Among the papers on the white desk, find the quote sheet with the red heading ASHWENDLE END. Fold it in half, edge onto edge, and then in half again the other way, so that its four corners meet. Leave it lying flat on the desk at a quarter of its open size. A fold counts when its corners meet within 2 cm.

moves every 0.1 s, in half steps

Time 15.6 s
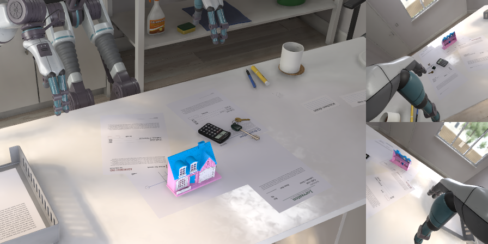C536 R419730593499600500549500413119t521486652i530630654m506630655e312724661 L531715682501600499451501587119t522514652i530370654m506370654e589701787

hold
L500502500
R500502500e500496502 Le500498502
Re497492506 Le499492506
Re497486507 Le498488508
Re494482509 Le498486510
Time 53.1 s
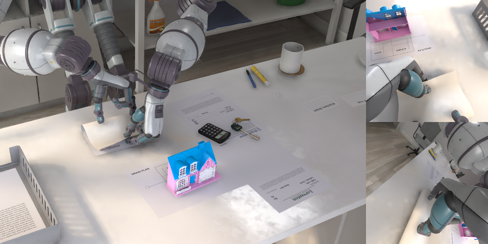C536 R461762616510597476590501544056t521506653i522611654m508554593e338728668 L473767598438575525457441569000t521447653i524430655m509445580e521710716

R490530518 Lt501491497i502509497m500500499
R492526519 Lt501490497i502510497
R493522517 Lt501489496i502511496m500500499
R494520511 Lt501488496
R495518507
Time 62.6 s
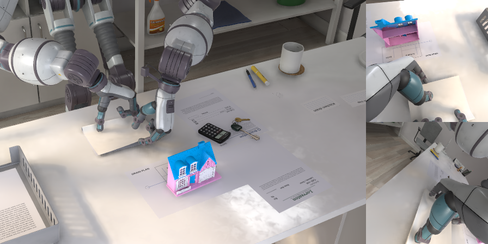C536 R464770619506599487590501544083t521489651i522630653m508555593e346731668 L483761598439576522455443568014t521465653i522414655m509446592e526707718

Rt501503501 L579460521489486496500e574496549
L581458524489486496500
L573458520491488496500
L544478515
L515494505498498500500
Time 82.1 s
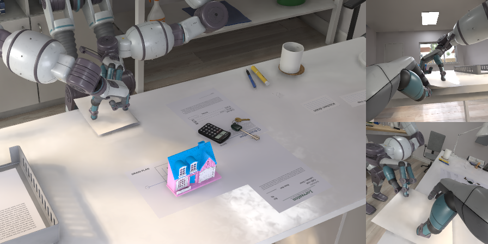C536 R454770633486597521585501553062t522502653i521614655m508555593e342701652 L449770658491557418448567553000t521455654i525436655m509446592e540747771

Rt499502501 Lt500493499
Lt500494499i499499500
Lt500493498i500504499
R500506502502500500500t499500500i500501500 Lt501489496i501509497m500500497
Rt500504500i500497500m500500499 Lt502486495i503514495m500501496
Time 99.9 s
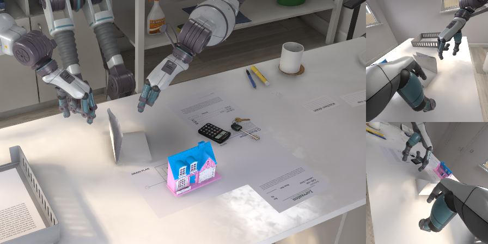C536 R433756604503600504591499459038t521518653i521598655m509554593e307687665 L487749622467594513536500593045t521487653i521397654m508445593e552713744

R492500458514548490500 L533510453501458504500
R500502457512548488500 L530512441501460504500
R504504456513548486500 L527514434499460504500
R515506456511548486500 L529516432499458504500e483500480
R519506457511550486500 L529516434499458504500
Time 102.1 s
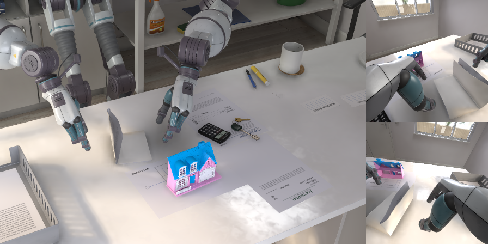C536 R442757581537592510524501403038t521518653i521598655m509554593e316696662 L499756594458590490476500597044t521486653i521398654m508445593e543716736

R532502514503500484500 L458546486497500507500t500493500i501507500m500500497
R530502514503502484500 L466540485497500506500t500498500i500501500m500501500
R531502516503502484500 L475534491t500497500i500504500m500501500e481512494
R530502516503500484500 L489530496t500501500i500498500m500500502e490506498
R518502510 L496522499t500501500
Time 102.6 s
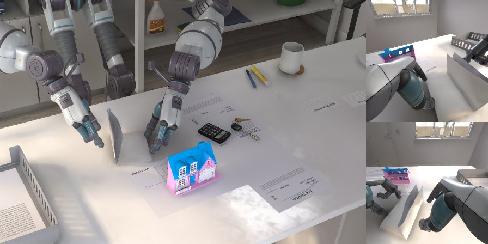C536 R451758586550586513524501403038t521518653i521598655m509554593e317700663 L491766591455589489476500597036t521482653i521403654m508446592e537721734

L498522500i500498500
hold
L498508502
hold
hold
hold
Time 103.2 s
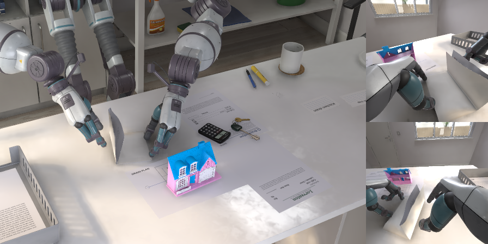C536 R452758586551585513524500403038t521518653i521598655m509554593e318701663 L490768591455588489476500597039t522483653i522401654m508446593e537721734

hold
R512512502
R524522505 Lt499501501
R529520506
R528508503
R527500505
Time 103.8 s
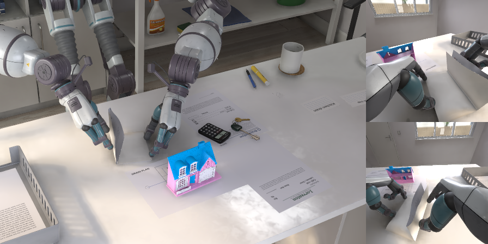C536 R457761587551585513524501403038t521518653i521598655m509554593e322704662 L490768591455589489476500597039t522483654i522401654m508446593e537721734

R527500505
R529502508
R527506505e520506492 Lt500502500
R526510505e520506494
R526514505e519510496
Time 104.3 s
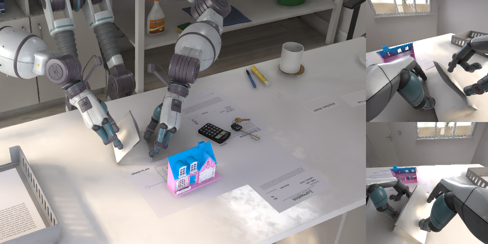C536 R465762589551585513524500403038t521518653i521598655m509554593e327706660 L490768591455589489476500597039t522482654i522401654m508446593e537721734

R524518505 Lt499503499
R520518504
R512512502
hold
hold
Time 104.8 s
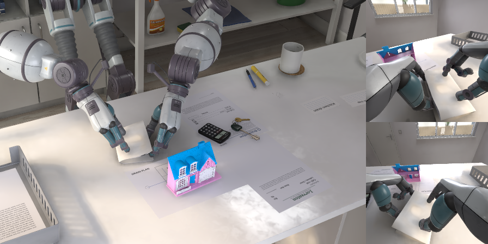C536 R469765590551585513524500403038t521518653i521598655m509554593e330709660 L490768591455589488476501597039t522483653i522401654m508446593e537722735

hold
L509494504
L519480506
L524464505t500500501
R502500500 L518456503t500499500
L502452500
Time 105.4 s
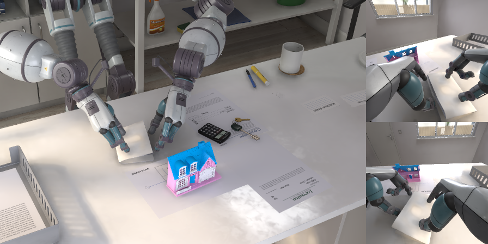C536 R469765590551585513524500403038t521518653i521598655m509554593e330709660 L494761592455589488476501597041t521485653i522401654m508446593e540719736

R500500500 L483456495t500498500
L461474490e491488482
L449492488e481494480
L453508489e477504483
L465518491e478510488
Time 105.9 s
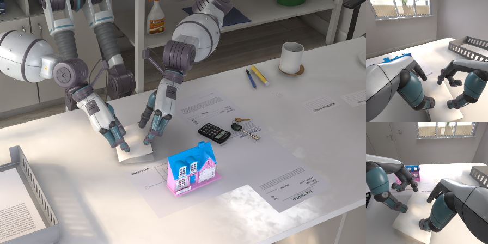C536 R469765590551585513524500403038t521518653i521598655m509554593e331709660 L485756590455589488476500597039t521483653i522401654m508446593e537717732

L482534497e484514497
L498540500e491514504
L506540501
L507534503
L506528503
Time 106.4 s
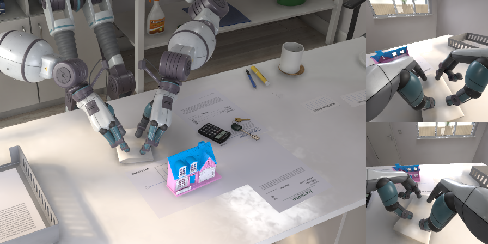C536 R469765590551585513524500403038t521518653i521598655m509554593e330709660 L484765590455589489476500597039t521483653i522401654m508446593e534721732

L504520501
L500512500
L500504500
hold
Lt500501500
R500500500
R497494506499502506500 L500504500
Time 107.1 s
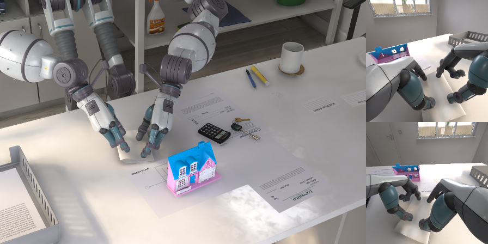C536 R469765590551585513524500403038t521518653i521598655m509554593e330709660 L484768590455589489476500597039t522483653i522401654m508446593e534722732

R493486513498502512500
R491488525496502522500
R488498532495502527500
R488508528495500527500
R488514520496500522500
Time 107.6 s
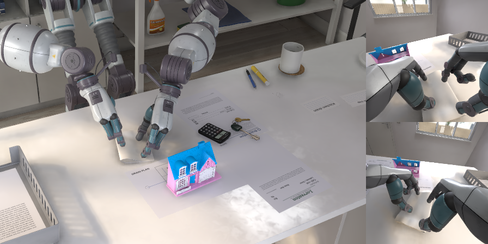C536 R465764596535593508522500403038t521518653i521598655m509554593e331707658 L484768590455588489476500597039t522483653i522401654m508446593e534722732

R492522511 Lt499501500i499499500
R493528503501500504500
R496526499
R498520498 L500506500
R498514500e500498498
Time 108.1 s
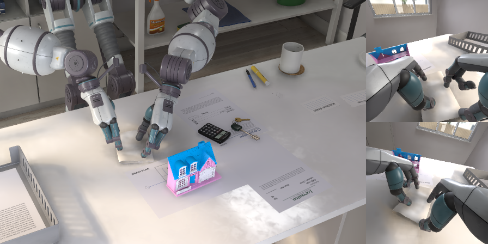C536 R464769597530595508522501402038t521518653i522598655m509554593e332708659 L484768590455588488476501597039t522483653i521401654m508446593e534722732

hold
R500512500i500500499
Ri499500499 Lt498501500
R500508500
R500490498
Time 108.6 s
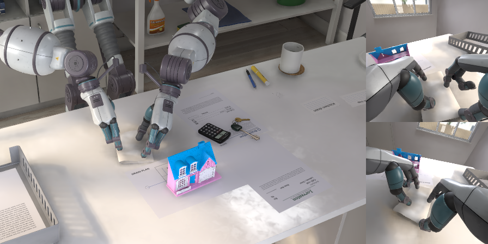C536 R464769597530595508522501403038t521518653i522598654m509554593e332708659 L484768590455588488476501597039t522483653i521401654m508446593e534722732

R501474494 Li500500501
R505480485
R507502477i500500501 Li500499501
R503522482 L500506500
R502526492
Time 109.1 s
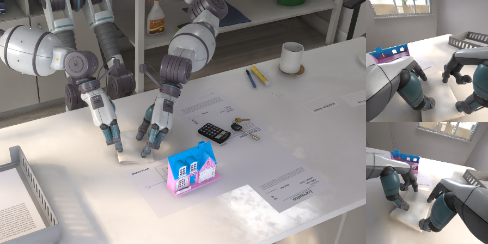C536 R464768593530595508522502402038t521518653i521598655m509554593e334707658 L484768590455588488476501597039t521484653i521402655m508446593e534722732

R498520500 Lt499500500i500498499
hold
R500494500 Lt499500500
R502480498t500499500
R507480487e508486491 Li500501500
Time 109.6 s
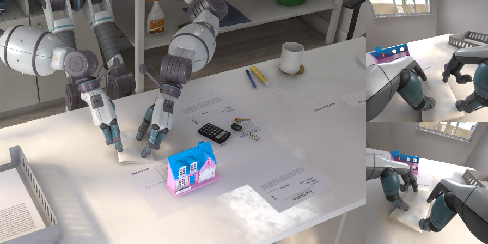C536 R464766593530595508522501402038t522518653i521598655m509554593e333708658 L484768590455588489476500597040t521484653i521401654m508446593e534722732

R508490477
R506510481
R500526490
R496524497
R496514499 Lt499499500
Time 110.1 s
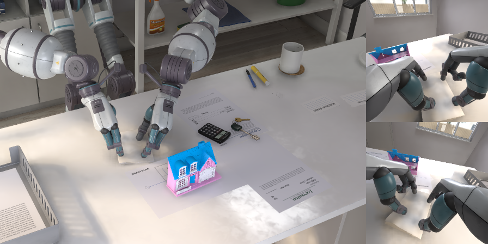C536 R465769590530595508522501403038t522517653i521598655m509554593e336708657 L484768590455589489476500597040t521483653i521401654m508446593e534722732

R498500500
R500488498t499501500
R505480487 Lt500499500
R508480477 Lt500499500
R506500481
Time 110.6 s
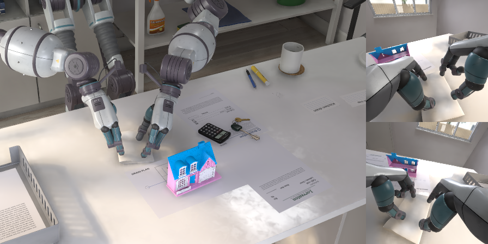C536 R466765587530595508522501402038t521518653i521598655m509554593e337707656 L484768590455589489476500597039t521483653i521401654m508446593e534722732

R502522490 Lt501500500
R498528498e502506500
R498520498e500502500
R498506500e498500500 Lt501500500
R500498498e500498500 Lt501500500
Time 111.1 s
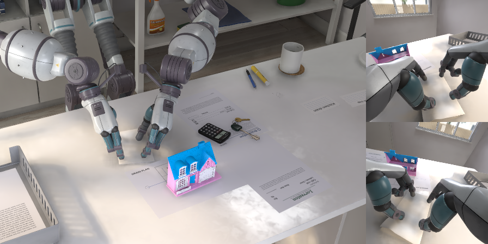C536 R466769586530595508522501402038t522518653i521598655m509554593e338707656 L484768590455589488476501597039t522483653i521401654m508446593e534722732

R504484491e505492495 Li500499500
R507472483e510488492
R505490485e509494494 Li500499501
R503514486
R498528491 Lt501500500
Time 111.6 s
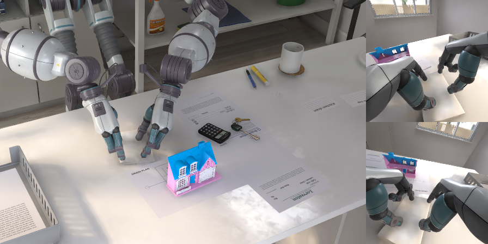C536 R467767583530595508522501403038t521518653i521598655m509554593e340706655 L485768590455589488476501597039t523483653i522402655m508446593e534722733

R497526495 Lt500500501
R498516498 Lt498500500i499498500
R500512500
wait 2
Li500498499
Lt499500500
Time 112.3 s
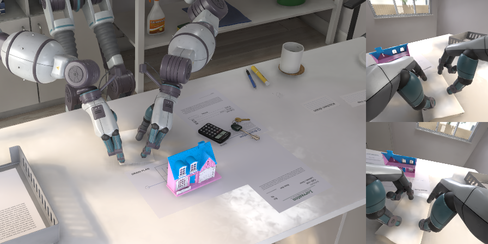C536 R467769583530595507522501402038t521518653i521597655m509554593e340707655 L484768590455589488476501597039t522483653i521401655m508446593e534722733

R500508500i500502500 Lt498500500
R500490500
R498470500 Li500501500
R496456499500500500500 L500500500
R488454500i500499500 L500492500
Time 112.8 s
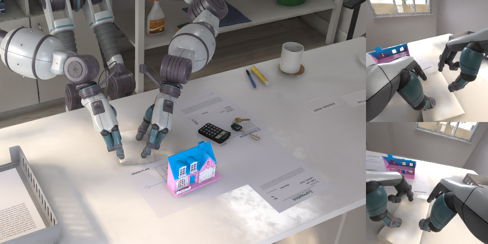C536 R466764583530595508522501402038t521518653i521599655m509554593e339706655 L484768590455588489476500597040t522483653i521400654m508446593e534722732

R465460501e465472501 L500478500
R440466503e445468510 L500466500
R424472502e436470516 L500462500t501500500
R422474503e433470520 L502462502
R422476503e433468522 L508466512
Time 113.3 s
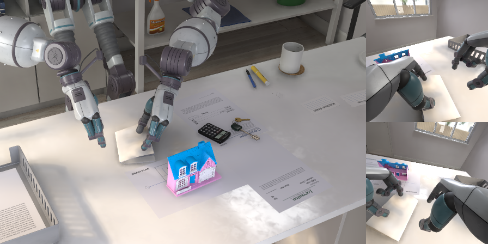C536 R451755583530595507522501402038t521518653i521598655m509554593e325698658 L484760590455589488476500597040t521483653i521401654m508446593e536719732

R422474501 L518466522
R422474503 L533470541
R428474504 L544472555e554494549
R455484501 L549476564e558494558
R485494501 L549476564e554494559
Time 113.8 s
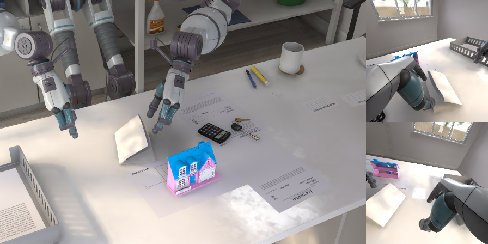C536 R433748584530595507522501402038t521518653i521598655m509554593e310690664 L493751601456589488475501597040t521483653i521401654m508446593e547718742

L551478563e552494559
L551476561e549492560
L549476562e547490560
R500500500 L546476560
L529486538
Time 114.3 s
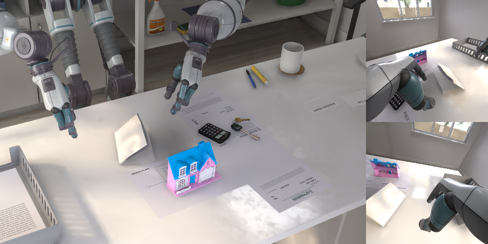C536 R432748584530595508522501402038t521518653i521598655m509554593e310690664 L506745618455589488475501597040t521483653i521401654m508446593e560716758

hold
L500502500
hold
hold
L500500500
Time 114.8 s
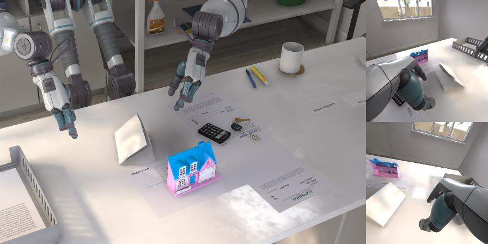C536 R433749584530595508522501402038t521518653i521598655m509554593e310690664 L508744620455589488476500597040t521483653i521401654m508446593e561716760

hold
R506504499
R538514505
R569524511
R583528514
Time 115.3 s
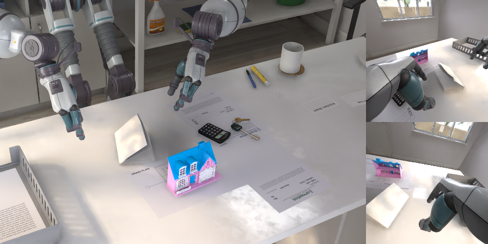C536 R440751585530595508522501402038t521518653i521598655m509554593e315694662 L507744620455589488476500597040t521483653i521401654m508446593e561716760

R583528512e562530475 L502500500
R581528512498502500500e563528478
R581528512 L500500500
R575530512
R563530510
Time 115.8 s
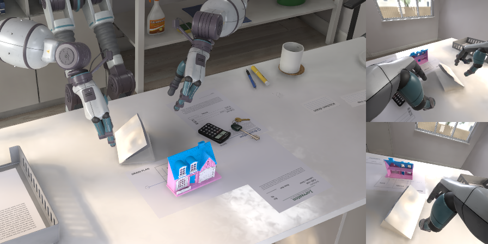C536 R461759588530595507521501402038t521518653i521598655m509554593e332703656 L507744620455589488476500597040t521483653i521401654m508446593e561715760

R547528509500500500500
R531526506
R520520504
R518516503
R514514503
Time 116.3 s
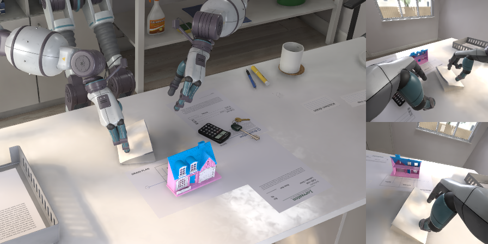C536 R470765590530595508521501402038t521518653i521598655m509554593e340708655 L508744620455589488476500597040t521483653i521401654m508446593e561715760

R510512502 L500500500
R506506501
R502502500e501496496
hold
hold
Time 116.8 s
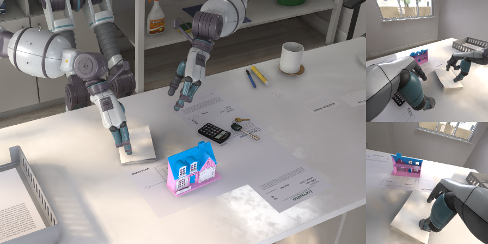C536 R472766590530595507521501402038t521518653i521598655m509554593e341708655 L507744620455589488476500597040t521483653i521401654m508446593e561716760

hold
hold
L479512472
L458526443500502502500
L445532428
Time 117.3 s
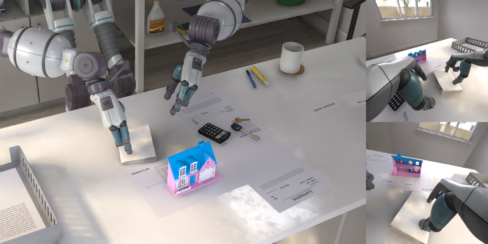C536 R472766590530595507521501402038t521518653i521598655m509554593e341708655 L503747614454588489477500597040t521483653i521401654m508446593e557717754

R500502500 L447532429500502500500e448504433
L446530431e448500433
L450528433498502500500e445502438
L454532444e449506449
L459536458
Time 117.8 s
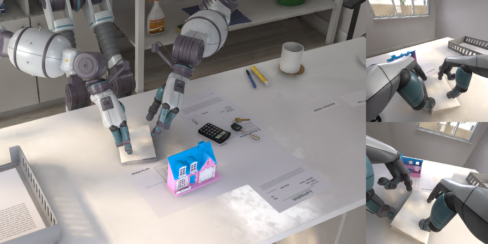C536 R472766590530595507521501402038t521518653i521598655m509554593e341708655 L490755597454588490479500598040t521483653i521401654m508446593e543718738

L468540475
L478540490
L488536498
L496532499
R496494499 L498526500
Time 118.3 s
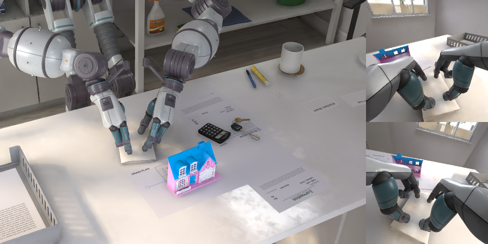C536 R472766590530595507521501402038t521518653i521598655m509554593e341708655 L485765593454588490479500598040t521483653i521401654m508446593e537722735

R488488498 L498520500
R479486494 L500512500
R471488492
R465498493
R465508493
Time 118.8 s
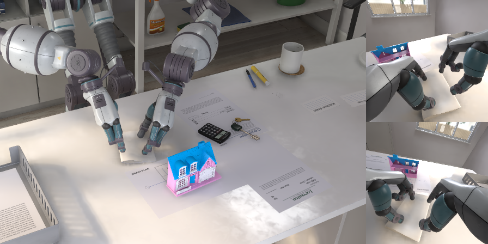C536 R466764589530595507521501402038t521518653i521598655m509554593e336706656 L485768593454588490478500598040t522483653i521401654m508446593e536723735

R474518495
R489522496
R498524498
R500520500 L500500500
Lt499500500
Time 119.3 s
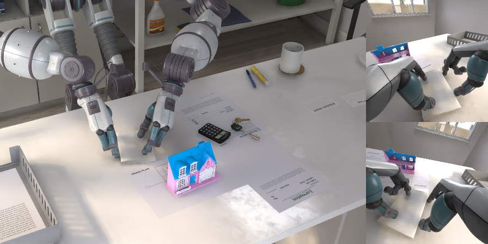C536 R462769588530595507521501402037t521518653i521598655m509554593e334707657 L485768593454588490479500598040t522483653i521401654m508446593e536723735

hold
R500506500
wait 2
L500502500
L500504500
L496504497
L493504497
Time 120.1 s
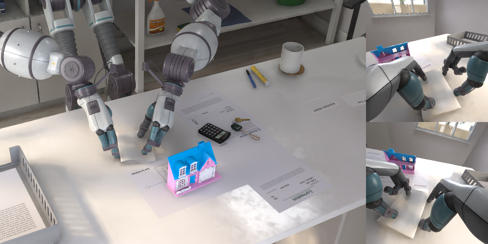C536 R462769588530595507521500402038t521518653i521598655m509554593e334708658 L485768593454588490478500598040t521483653i521401654m508446593e536723735

L488504498
L488504498
L486504497
L488504498t501500500
Rt501499500 L492504498
